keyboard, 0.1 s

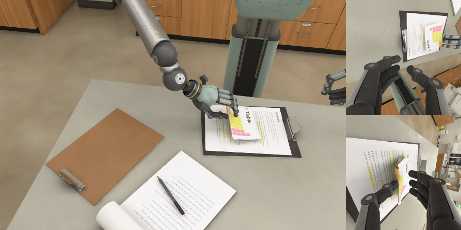R 191 714 689, 79 61 -2, 61 -79 -2, 24, tips 0 -22 145, 23 20 147, 0 20 146, -23 20 147. L 499 624 682, -47 88 11, -86 -48 18, 15, tips 0 17 145, 23 -15 147, 0 -15 147, -23 -15 147. Camera 781, 0 73 69, 100 0 0

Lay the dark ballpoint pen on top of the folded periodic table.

R> a7 r16 z15 L> x1
